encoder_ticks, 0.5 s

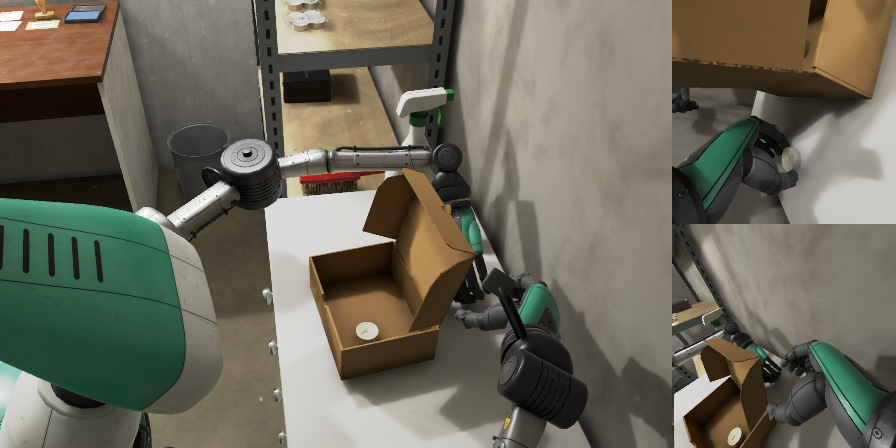R joints 111 27 -53 79 -79 64 -141, 641 47 200, -30 72 -62, 89 44 8, 58, tips 15 10 124, 21 83 125, 4 84 126, -12 84 122, -28 86 109. L joints -53 136 79 57 143 -80 -115, 702 234 18, 40 -23 -89, 43 90 -4, 32, tips 15 -23 125, 21 -71 126, 4 -69 125, -12 -69 122, -28 -72 109. Torso joints 50. Camera 371 -446 795, 11 74 -66, 99 -15 0
3307,2355,1442,2947,1154,2771,439,58,15,10,124,21,83,125,4,84,126,-12,84,122,-28,86,109,1446,3591,2952,2692,3677,1136,734,32,15,-23,125,21,-71,126,4,-69,125,-12,-69,122,-28,-72,109,50

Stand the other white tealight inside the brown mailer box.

3307,2354,1442,2946,1155,2771,439,58,15,10,124,21,83,125,4,84,126,-12,83,122,-28,86,109,1446,3591,2952,2692,3677,1136,734,15,16,-34,122,21,-62,124,4,-66,124,-12,-64,122,-28,-66,109,50
